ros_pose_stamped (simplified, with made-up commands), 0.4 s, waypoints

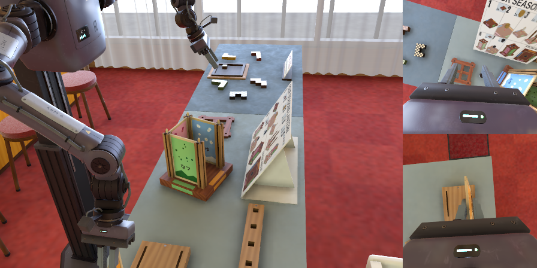R 432 -583 978, 2 -45 -89, -100 -5 0, 13. L 473 321 1135, 49 12 -87, 24 -97 0, 58. Base. Camera 828 -1044 1694, -25 80 -54, 96 27 -6
right_pose: {position: {x: 0.4324, y: -0.5832, z: 0.9785}, orientation: {x: 0.706, y: -0.669, z: 0.169, w: 0.160}}
right_gripper: {position: 0.0134}
left_pose: {position: {x: 0.4734, y: 0.3209, z: 1.1346}, orientation: {x: -0.959, y: -0.115, z: -0.256, w: 0.030}}
left_gripper: {position: 0.0576}
base: {forward: 0.0000, left: 0.0000, turn_left: 0.000}

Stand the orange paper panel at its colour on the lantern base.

right_pose: {position: {x: 0.4324, y: -0.5835, z: 0.9805}, orientation: {x: 0.706, y: -0.669, z: 0.170, w: 0.160}}
right_gripper: {position: 0.0000}
left_pose: {position: {x: 0.4733, y: 0.3210, z: 1.1347}, orientation: {x: -0.959, y: -0.115, z: -0.257, w: 0.030}}
